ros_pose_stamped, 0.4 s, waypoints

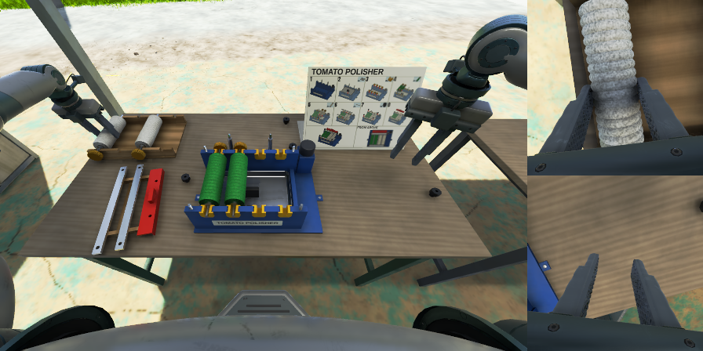R 489 -378 188, 0 0 -100, -46 -89 0, 42. L 749 639 39, 21 1 -98, 4 -100 0, 55. Base. Head 0 52. Camera 130 0 566, 61 0 -79, 0 -100 0
right_pose: {position: {x: 0.4889, y: -0.3776, z: 0.1878}, orientation: {x: -0.971, y: 0.239, z: 0.000, w: 0.000}}
right_gripper: {position: 0.0425}
left_pose: {position: {x: 0.7493, y: 0.6385, z: 0.0386}, orientation: {x: -0.994, y: -0.021, z: -0.104, w: 0.002}}
left_gripper: {position: 0.0552}
base: {forward: 0.0000, left: 0.0000, turn_left: 0.000}
head: {pan: 0.001, tilt: 0.909}

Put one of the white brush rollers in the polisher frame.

right_pose: {position: {x: 0.4890, y: -0.3776, z: 0.1877}, orientation: {x: -0.971, y: 0.239, z: 0.000, w: 0.001}}
left_pose: {position: {x: 0.7491, y: 0.6374, z: 0.0578}, orientation: {x: -0.994, y: -0.018, z: -0.105, w: 0.001}}
left_gripper: {position: 0.0452}
base: {forward: 0.0000, left: 0.0001, turn_left: 0.000}
head: {pan: 0.003, tilt: 0.909}
